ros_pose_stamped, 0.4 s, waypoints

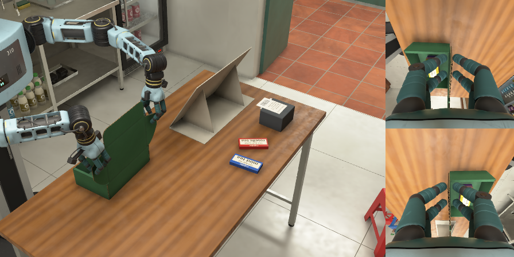R 566 -137 972, 2 18 -98, -99 14 1, 9, tips 19 -13 131, 19 13 131, -19 13 131, -19 -13 131. L 609 176 973, -2 -18 -98, 99 -11 -1, 9, tips 19 13 131, 19 -12 132, -19 -13 131, -19 13 131. Base. Camera 1302 -1032 1984, -32 73 -61, 92 39 0
right_pose: {position: {x: 0.5664, y: -0.1368, z: 0.9725}, orientation: {x: -0.652, y: 0.753, z: 0.061, w: 0.065}}
right_gripper: {position: 0.0093}
right_thumb: {thumb_x: 0.0190, thumb_y: -0.0127, thumb_z: 0.1309}
right_index: {index_x: 0.0186, index_y: 0.0128, index_z: 0.1313}
right_middle: {middle_x: -0.0186, middle_y: 0.0132, middle_z: 0.1312}
right_ring: {ring_x: -0.0186, ring_y: -0.0132, ring_z: 0.1312}
left_pose: {position: {x: 0.6089, y: 0.1761, z: 0.9733}, orientation: {x: 0.740, y: 0.666, z: -0.069, w: 0.059}}
left_gripper: {position: 0.0090}
left_thumb: {thumb_x: 0.0188, thumb_y: 0.0129, thumb_z: 0.1311}
left_index: {index_x: 0.0186, index_y: -0.0123, index_z: 0.1315}
left_middle: {middle_x: -0.0186, middle_y: -0.0131, middle_z: 0.1312}
left_ring: {ring_x: -0.0186, ring_y: 0.0134, ring_z: 0.1311}
base: {forward: 0.0000, left: 0.0000, turn_left: 0.000}

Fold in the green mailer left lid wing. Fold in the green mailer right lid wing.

right_pose: {position: {x: 0.5622, y: -0.1362, z: 0.9720}, orientation: {x: -0.612, y: 0.786, z: 0.058, w: 0.068}}
right_gripper: {position: 0.0000}
right_thumb: {thumb_x: 0.0190, thumb_y: -0.0053, thumb_z: 0.1309}
right_index: {index_x: 0.0186, index_y: 0.0050, index_z: 0.1313}
right_middle: {middle_x: -0.0186, middle_y: 0.0067, middle_z: 0.1312}
right_ring: {ring_x: -0.0186, ring_y: -0.0053, ring_z: 0.1312}
left_pose: {position: {x: 0.6053, y: 0.1760, z: 0.9729}, orientation: {x: 0.709, y: 0.699, z: -0.067, w: 0.061}}
left_gripper: {position: 0.0000}
left_thumb: {thumb_x: 0.0183, thumb_y: 0.0075, thumb_z: 0.1312}
left_index: {index_x: 0.0186, index_y: -0.0045, index_z: 0.1315}
left_middle: {middle_x: -0.0186, middle_y: -0.0053, middle_z: 0.1312}
left_ring: {ring_x: -0.0186, ring_y: 0.0056, ring_z: 0.1311}
base: {forward: 0.0000, left: -0.0001, turn_left: 0.000}
